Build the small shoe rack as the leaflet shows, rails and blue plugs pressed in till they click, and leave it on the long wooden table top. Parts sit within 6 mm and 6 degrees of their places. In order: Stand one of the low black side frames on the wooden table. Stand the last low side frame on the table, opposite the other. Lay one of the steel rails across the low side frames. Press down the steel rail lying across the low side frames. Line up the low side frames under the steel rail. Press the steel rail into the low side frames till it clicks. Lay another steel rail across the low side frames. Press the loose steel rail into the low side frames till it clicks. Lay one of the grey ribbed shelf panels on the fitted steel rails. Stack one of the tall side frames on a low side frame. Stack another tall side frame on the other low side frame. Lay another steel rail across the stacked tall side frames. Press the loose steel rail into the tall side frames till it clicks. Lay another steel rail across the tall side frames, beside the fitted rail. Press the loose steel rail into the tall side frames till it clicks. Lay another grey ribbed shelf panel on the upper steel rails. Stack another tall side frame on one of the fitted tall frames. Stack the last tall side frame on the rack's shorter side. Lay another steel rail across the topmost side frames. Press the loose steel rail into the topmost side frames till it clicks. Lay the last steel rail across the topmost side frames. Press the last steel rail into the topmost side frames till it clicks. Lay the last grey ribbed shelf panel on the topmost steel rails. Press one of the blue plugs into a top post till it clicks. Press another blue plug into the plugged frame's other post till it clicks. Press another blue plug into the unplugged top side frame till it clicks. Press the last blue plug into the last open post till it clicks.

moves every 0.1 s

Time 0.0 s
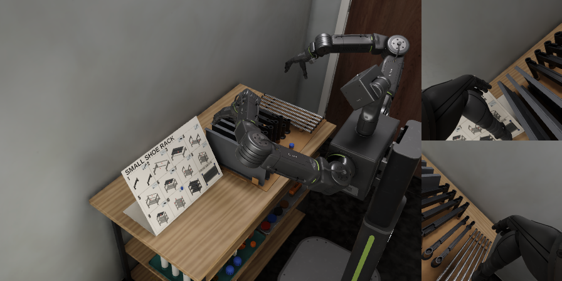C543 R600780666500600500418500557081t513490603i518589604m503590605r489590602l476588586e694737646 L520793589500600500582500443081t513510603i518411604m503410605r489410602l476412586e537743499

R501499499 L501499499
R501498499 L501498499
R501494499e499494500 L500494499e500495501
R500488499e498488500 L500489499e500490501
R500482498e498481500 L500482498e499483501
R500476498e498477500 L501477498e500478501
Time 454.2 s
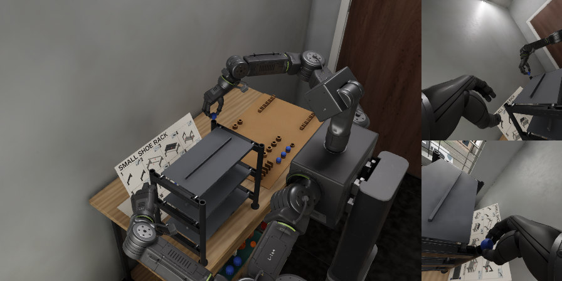C543 R505763570499600498409498459016t513525604i520555605m505553605r491536547l482535542e598730601 L462748453512573567521564426031t508482604i518439605m504438605r492466556l482467550e524753378

hold
R503500502
hold
Rt502514495m500495498
hold
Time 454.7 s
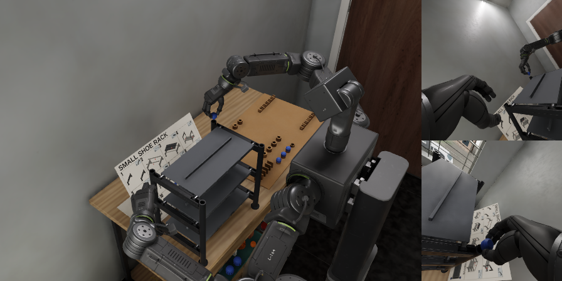C543 R506763571499600498409498459016t513525604i520555605m505553605r491536547l482535542e598730601 L462748453512573567521564426031t508482604i518439605m504438605r492466556l482467550e524753378

hold
R501503500t502516494i498488496m500494498
R501506501t502518493m500493497
R501508501t502519493i497487495
R502507501m500492497
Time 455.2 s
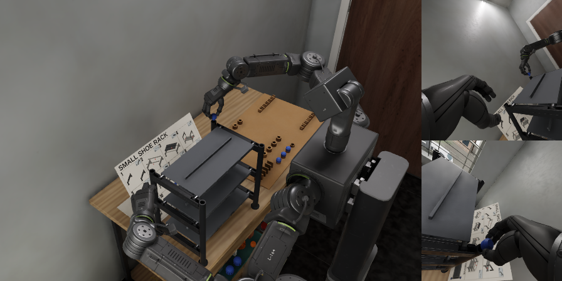C543 R505765571499600497409498459016t513526604i520555605m505553605r491536547l482535542e598731601 L462748453512573567521564426031t508482604i518439605m504438605r492466556l482467550e524753378

R502506500t503520493
R502506500i498486495e500500500
R502505500
R502504500
Rt502519493i498487496m500493497
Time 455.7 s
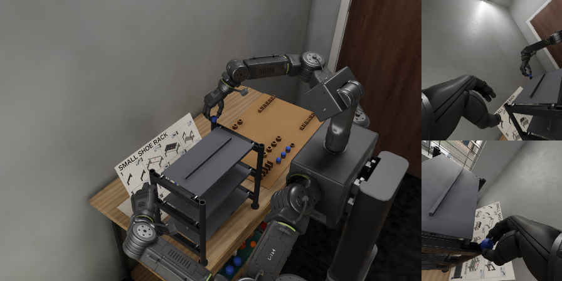C543 R506767571499600497409498459016t513526604i520555605m505553605r491536547l482535542e598731602 L462748453512573567521564426031t508482604i518439605m504438605r492466556l482467550e524753378

hold
hold
Rt501518494m500494498
hold
hold
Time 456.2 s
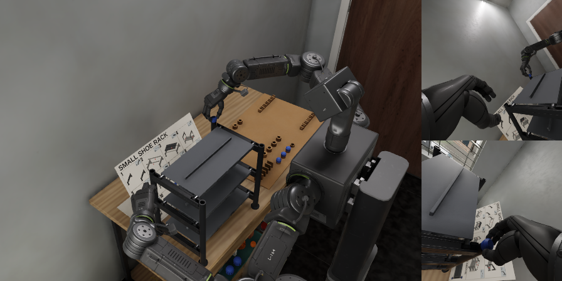C543 R506768571499600498409498459016t512526604i520555605m505553605r491536547l482535542e598731602 L462748453512573567521564426031t508482604i518439605m504438605r492466556l482467550e524753378

R501502501t502516494i498488496
R501505501
R502507500t502516495i498489496m501495498
R502507500i498488496m501494497
R502508500t502518494
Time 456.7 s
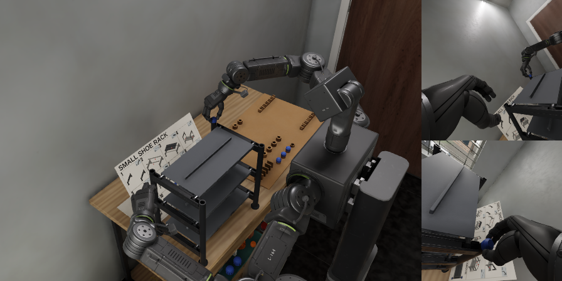C543 R505769571499600498409498459016t513525604i520555605m505553604r491536547l482535542e598732602 L462748453512573567521564426031t508482604i518439605m504438605r492466556l482467550e524753378

R502510500t502520493i498487496m500493497
Rt502521492m500492497
Rt503524491i498485495m500491497
R502505501t504525490m500490497
R502502501t504526489i498486495m500488495
R502499500
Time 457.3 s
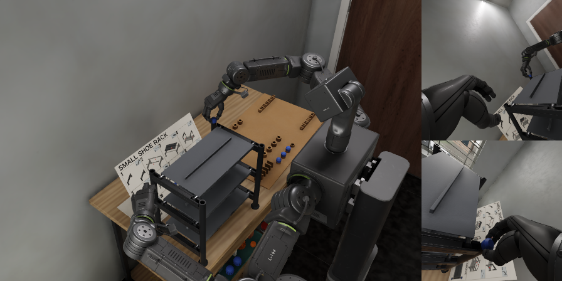C543 R506769571498600498409497459015t512526604i520554605m505553604r491536547l482535542e598732602 L462748453512573567521564426031t508482604i518439605m504438605r492466556l482467550e524753378

R502497500t503524490i498487496m499489495
R502496500
R502495500t502522491i498488496
Rt502520492i497488496m500491496
Rt502519493i497489497m501492497
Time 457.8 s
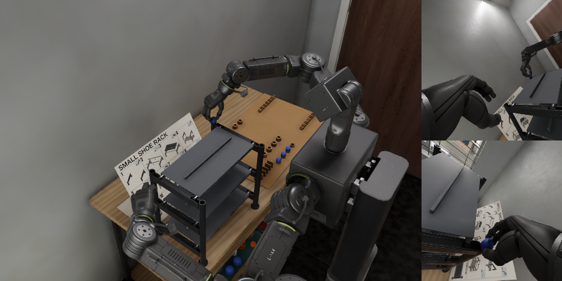C543 R506768571499600497409498459015t513526604i521555605m504553604r491536547l482535542e598732602 L462748453512573567521564426031t508482604i518439605m504438605r492466556l482467550e524753378

Rt502518494
hold
Rt501517494i498489496m500493497
Rt501516495i498490497
R502499500t501514495i498491497m500494497
R502501500
R502502501
R502502501t501517494i498490497m500493497
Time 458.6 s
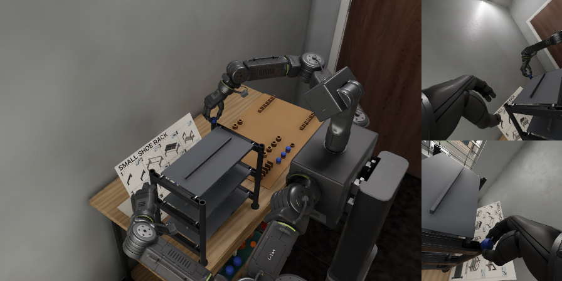C543 R506769571499600497409498459016t513525604i520555605m505553604r491536547l482535542e598732602 L462748453512573567521564426031t508482604i518439605m504438605r492466556l482467550e524753378

R502502500t500514496i499492498m500495498
R502501500t501515495i499491497m500494498
hold
Rt501516494i498490497m500493497
Rt502519493i498489497m500492497
Rt502522491i498487496m500490496
Rt502518494i498490497m500492497
Rt500506498i499497499m500497499
Rt500499500i500501500m500501500
Rt500498500i500501500
Rt500498500i500502500m500502500
Rt500498500i500502500m500503500
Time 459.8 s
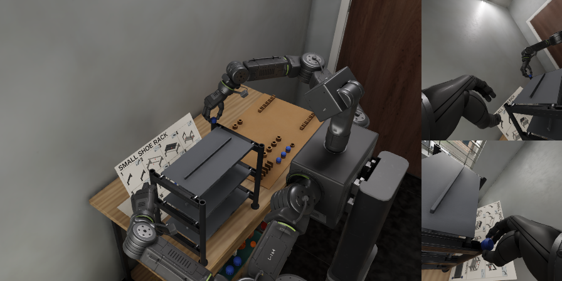C543 R506769571499600497409498459020t512524604i521557605m505555604r491536547l482535542e598732602 L462748453512573567521564426031t508482604i518439605m504438605r492466556l482467550e524753378

Rt500494500i500506500m500507500r500499501l500500501
Rt500492500i500507500m500509500l501498502
Rt500492501i499506500m500507501r500498505l500499503
Rr500499504l501498505
Rr500499506
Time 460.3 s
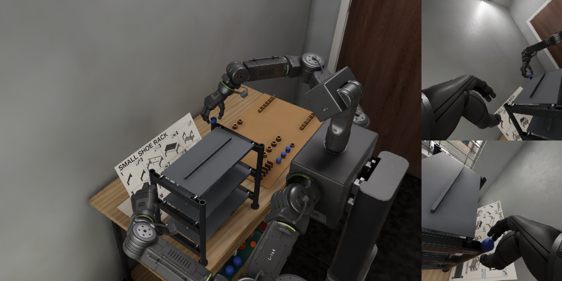C543 R506769571499600498409498459037t512515605i520565605m505564605r491534551l482534545e598732602 L462748453512573567521564426031t508482604i518439605m504438605r492466556l482467550e524753378

Rt501499500l500500503
Rm501500500r500500503l500500502
hold
Rr500500501
Rl500500501
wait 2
R504484502t500499500i500501500m500501500
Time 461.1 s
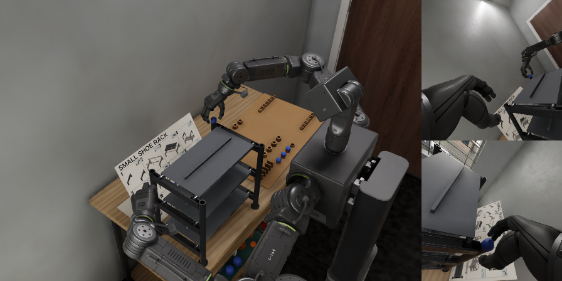C543 R506769571499600497409498459038t513514605i520565605m506565605r491534555l482533550e598732602 L462748453512573567521564426031t508482604i518439605m504438605r492466556l482467550e524753378

R508470504500499500500
R514466507l501500500e508485500
R519475509
R526487513
R532499517500499500500
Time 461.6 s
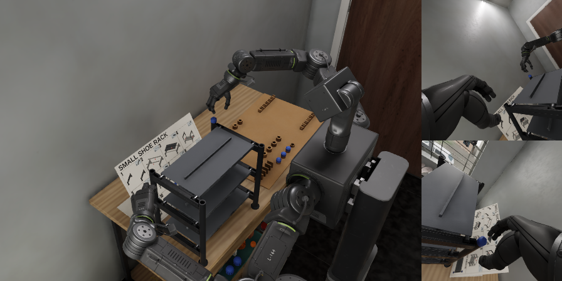C543 R512759574499600498409498458040t513513605i520566605m506565605r491534555l482533550e603728603 L462748453512573567521564426031t508482604i518439605m504438605r492466556l482467550e524753378

R540512522
R546524525
R549533526500499499500
R549538526e549518504
R548541525500498499500
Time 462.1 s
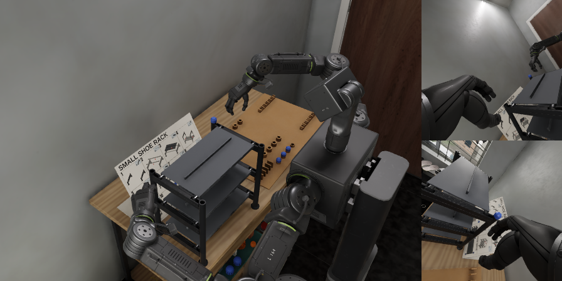C543 R531771585499600498410498457040t513513605i520566605m506565605r491534555l482533550e623735606 L462748453512573567521564426031t508482604i518439605m504438605r492466556l482467550e524753378

R547543524
R545545523500498499500
R544546523
R544546523
R543547523501499500500
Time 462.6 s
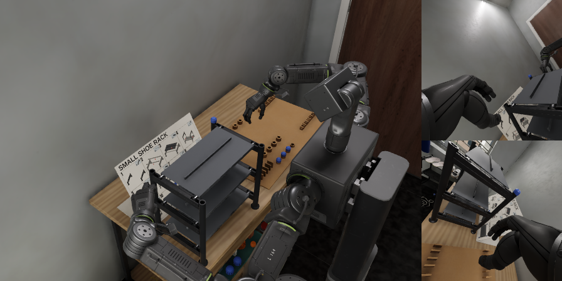C543 R550790595499600498410498455040t513513605i520566605m506565605r491534555l482533550e642743604 L462748453512573567521564426031t508482604i518439605m504438605r492466556l482467550e524753378

R543547523
R542548522501499500500
R542548522500499499500
R542548522500498499500
R542548522
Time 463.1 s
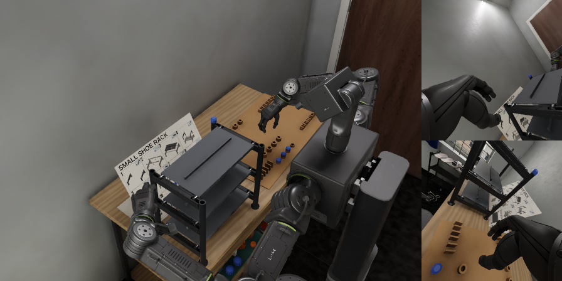C543 R567810604499600498411499454040t513513605i520566605m506565605r491534555l482533550e654747599 L462748453512573567521564426031t508482604i518439605m504438605r492466556l482467550e524753378

R541548522
R541548521501499500500
R542548522
R542548521501499499500
R541547521501499499500
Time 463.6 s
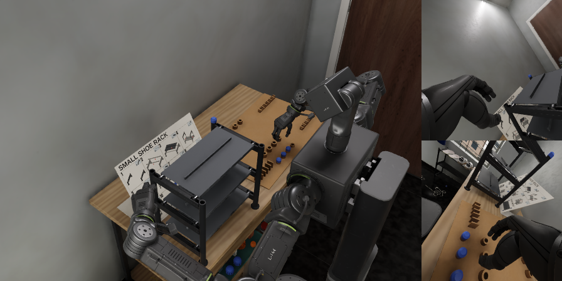C543 R584831613500600498412499452040t513513605i520566605m506565605r491534555l482533550e659749597 L462748453512573567521564426031t508482604i518439605m504438605r492466556l482467550e523753378

R535541518
R529533515501499500500
R518520509
hold
R503502501
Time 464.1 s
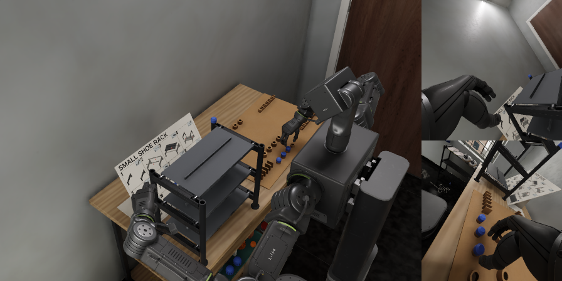C543 R594842618500600499413499451040t513513605i520566605m506565605r491534555l482533550e657751598 L462748453512573567521564426031t508482604i518439605m504438605r492466556l482467550e523753378

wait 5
R499499499
hold
hold
R500500499
hold
hold
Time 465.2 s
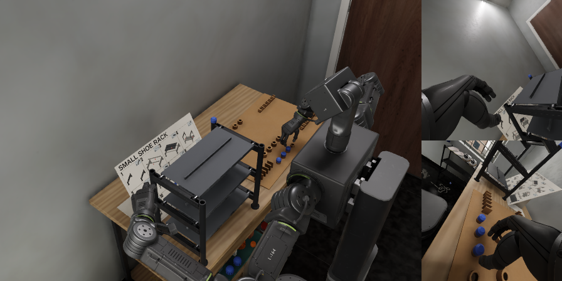C543 R593842618500600499413500451040t513513605i520566605m506565605r491534555l482533550e657751598 L462748453512573567521564426031t508482604i518439605m504438605r492466556l482467550e523753378

R501506499501500500500
R501513498
R501516498e491504504
R501515499
R500512500
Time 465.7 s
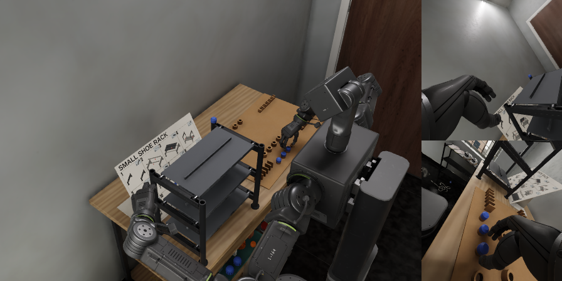C543 R593847618500600500413500451040t513513605i520566605m506565605r491534555l482533550e655753599 L462748453512573567521564426031t508482604i518439605m504438605r492466556l482467550e523753378

R501511500
R501509500
R501508499500499500500
hold
hold
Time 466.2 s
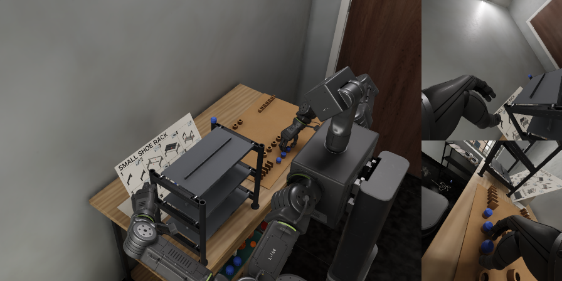C543 R593851618500600500413500451040t513513605i520566605m506565605r491534555l482533550e652755599 L462748453512573567521564426031t508482604i518439605m504438605r492466556l482467550e524753378

hold
hold
Rt500506500i500495500m500494500
R500500500t500512500i500489500m500489500
Rt500512500i500488500m500488500
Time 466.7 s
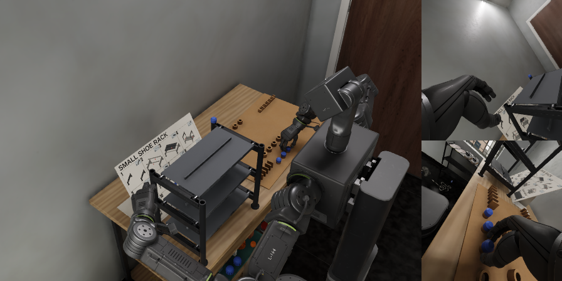C543 R593851618500600500413500451026t513520605i520559605m506558606r491534555l482533550e652755599 L462748453512573567521564426031t508482604i518439605m504438605r492466556l482467550e524753378

Rt500506499i500497500m499497499
Rt502519494i499491497m499491496r500500498l500500499
Rt504532485i498485494m499485492l500500498
Rt505538479i497480492m499481491r500500497
Rt505537479l501500498
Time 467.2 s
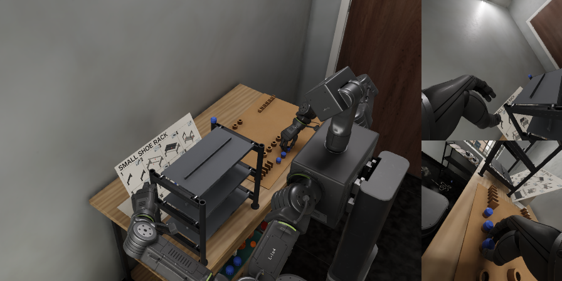C543 R593851618500600500413500451015t513527603i519555605m503554604r491534553l482533548e652755600 L462748453512573567521564426031t508482604i518439605m504438605r492466556l482467550e524753378

Rt505536480i498480492m500481491r500500498l501501498
Rt504533482m502483492r500500498
Rt502530485i499481493m502485493r500500498l500500498
Rt501526488i496486495m502487494r500500498l500500498
R501499499t500520493i496490497m501490496r500500498
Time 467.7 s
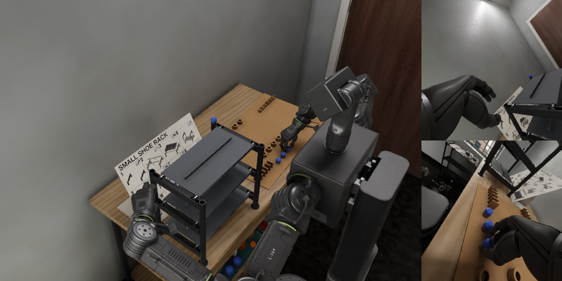C543 R593851618500600500413500451015t513527603i521554605m504554605r492534550l482534545e652755600 L462748453512573567521564426031t508482604i518439605m504438605r492466556l482467550e524753378

R501495499t500516495i497491498m501492497r500501498l500500498
R501491499t500514496i498492498m501493497r500501498l500501498
R501485500t500512496i498493498m501494497
R501481500t500510497i498495498m501495498r500501499
R501476500r500501499
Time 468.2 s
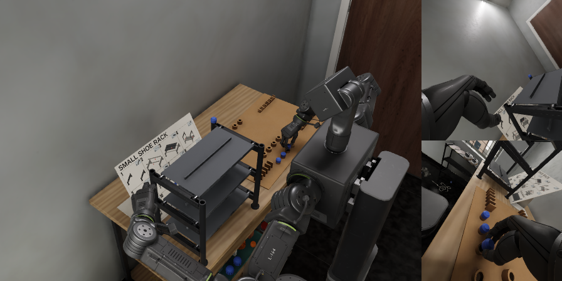C543 R593846618500600500413500451017t512525604i520555605m505554605r492535548l482535543e654753599 L462748453512573567521564426031t508482604i518439605m504438605r492466556l482467550e524753378

R501474499t501514495i498492497m500493497
R501479499t502518493i498490497m500491496r500501499
Rt502521492i499489497m499490496
Rt503524490i498487496m499488495
Rt503526489i498486495m499487495
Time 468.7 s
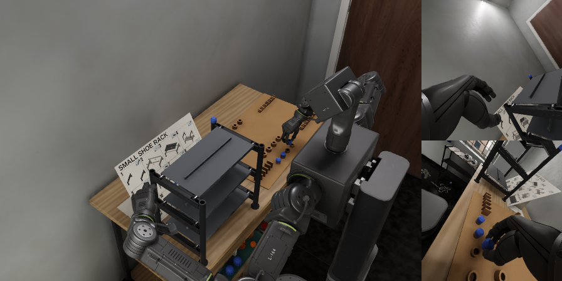C543 R593840618500600500413500451015t512526604i520554605m505554604r492536547l482535543e658750597 L462748453512573567521564426031t508482604i518439605m504438605r492466556l482467550e524753378

Rt503525490m500488495
Rt503523491i498488496
R497491492500498500500t503521491i499489496m500490495
R489475478500493500500t503520492i499490497m500490496
R482460465500489500500t502519493m500491496
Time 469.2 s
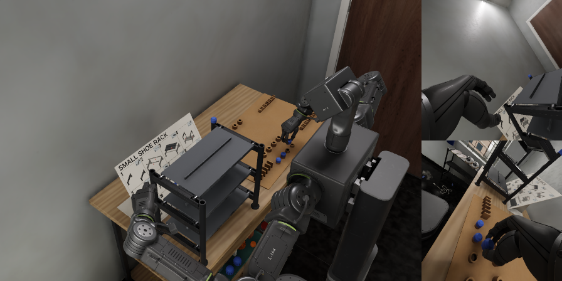C543 R591835614500600500415500447016t512526604i520554605m505553605r492536547l482535543e659749597 L462748453512573567521564426031t508482604i518439605m504438605r492466556l482467550e524753378

R478453458500487500500t502518494i498490497
R477451456499486500500m500492497
R477450456499486500500
R477450456499486501500t502518494i498491497
R477451456499486501500
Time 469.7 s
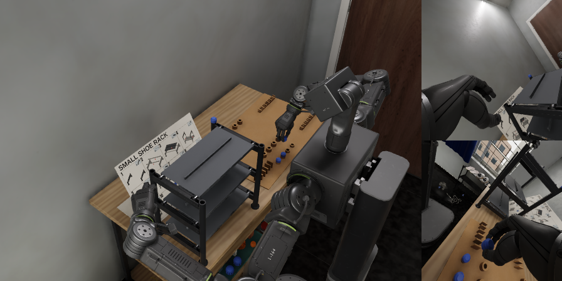C543 R581815596500600500427500431016t512525604i520555605m505554605r492536547l482535543e663746595 L462748453512573567521564426031t508482604i518439605m504438605r492466556l482467550e523753378

R477451456499486501500
R477451455499486500500
R477451455499486500500
R477451455499486500500
R477451455498486500500e468494515 Le500501500
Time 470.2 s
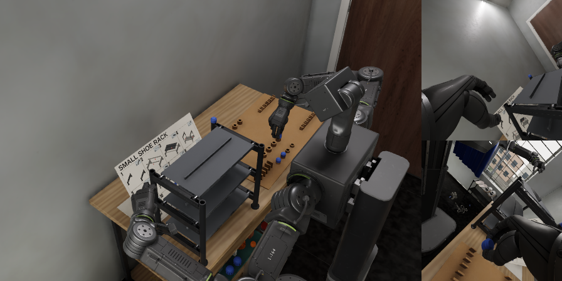C543 R571794577500600500443500418016t512525604i519555605m505554605r492536547l482535543e657745598 L462748453512573567521564426031t508482604i518439605m504438605r492466556l482467550e523753378

R477452455498486500500t503519493i499490497e462492516
R477453455498486500500e456487514
R477454454499486500500e451486514
R476454453499486500500
R476455452499486500500t502520493m499491496
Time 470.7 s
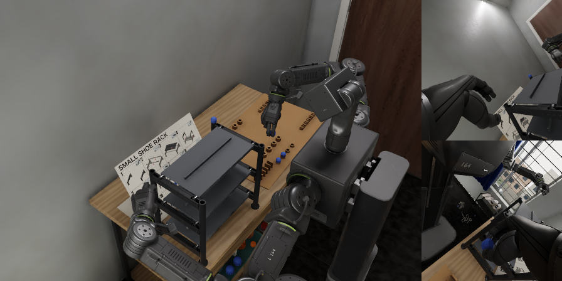C543 R560774558501600499461499408016t513525604i520555605m505554605r492536547l482535543e638740605 L462748453512573567521564426031t508482604i518439605m504438605r492466556l482467550e523753378

R475457452499486500500
R475461452499486500500
R478470456499488501500e444480496
R482481463498491501500
R489494474498493501500
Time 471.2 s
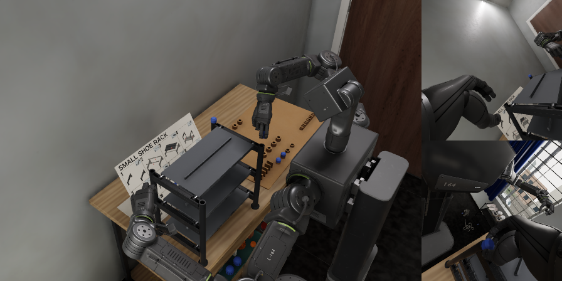C543 R550761540501600499477499403016t512526604i520555605m504553605r492536547l482535543e614732605 L462748453512573567521564426031t508482604i518439605m504438605r492466556l482467550e524753378

R494504484499495500500
R498508493
hold
hold
R502500500499500501500t502519493
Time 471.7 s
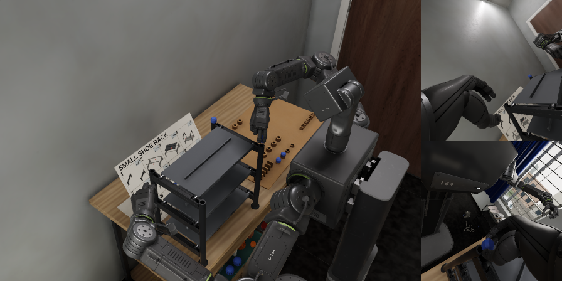C543 R549763537501600498481498402016t512526604i520555605m504553605r492536547l482535543e608732604 L462748453512573567521564426031t508482604i518439605m504438605r492466556l482467550e524753378

R502500499
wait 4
R502500501
hold
hold
R502503502
R502506502
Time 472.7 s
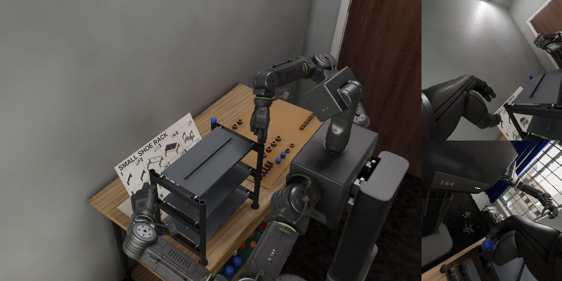C543 R549763537501600497481498402016t512526604i520555605m504553604r492536547l482535543e609733605 L462748453512573567521564426031t508482604i518439605m504438605r492466556l482467550e524753378

R502508502499500500500
R502508501
R502507501
R502506500
R502505500
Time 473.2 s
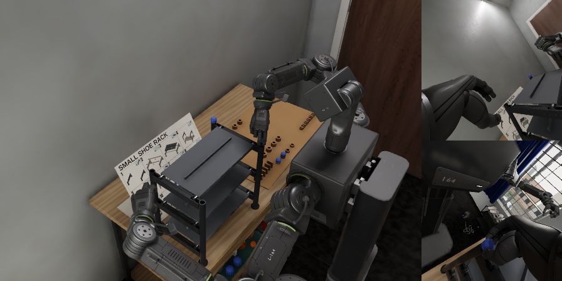C543 R549767537501600496481497402016t512526604i520555605m504553604r492536547l482535543e610735605 L462748453512573567521564426031t508482604i518439605m504438605r492466556l482467550e524753378

R502504500
hold
R502502501i498489496m501491496
R502501501
hold
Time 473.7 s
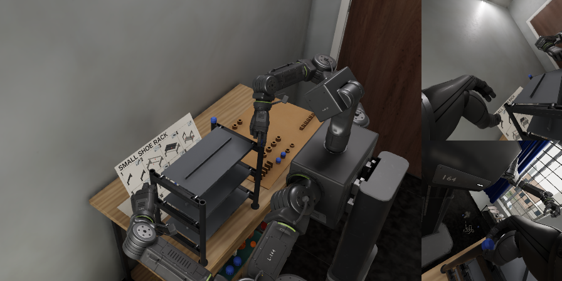C543 R549768537501600497481497402016t512526604i520555605m505554605r492536547l482535543e610735605 L462748453512573567521564426031t508482604i518439605m504438605r492466556l482467550e524753378

hold
R502503501t503521492i498488496m500490496
R502505501
R502507501
R502507500
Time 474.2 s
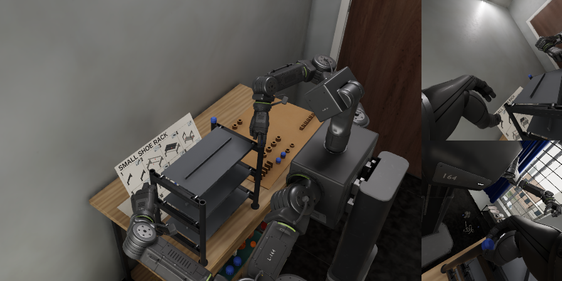C543 R549769537501600496481497402016t512526604i519555605m506554605r492536547l482535543e610736605 L462748453512573567521564426031t508482604i518439605m504438605r492466556l482467550e524753378

R502508501
R502510501
hold
Rt503523491m499489496
R502505501t504525490
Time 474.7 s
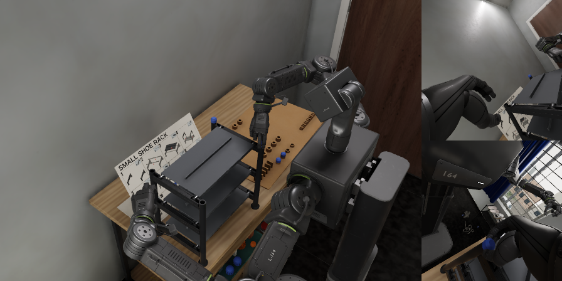C543 R549770537500600496481496402016t512526604i519554605m505554604r492536547l482535543e610736605 L462748453512573567521564426031t508482604i518439605m504438605r492466556l482467550e524753378

R502502501t504526489i499487496m499488495
R502499501
R502497501
R502496501
R502495500t504524491i498487496
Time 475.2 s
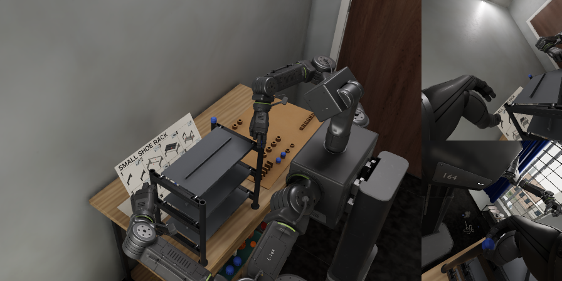C543 R549769537501600497481497402015t512527603i521555605m505554605r492536547l482535543e610736605 L462748453512573567521564426031t508482604i518439605m504438605r492466556l482467550e523754378

Rt503522491i498488496m500488495
Rt503520492m500489495
Rt503519493i498490497
R503498500t502517494m499490496
Rt502516494i498491497m499491496
hold
R502499501t502515495m500492497
R502501501t503518494m500491496
R502502501t503519493i498490497m500490496
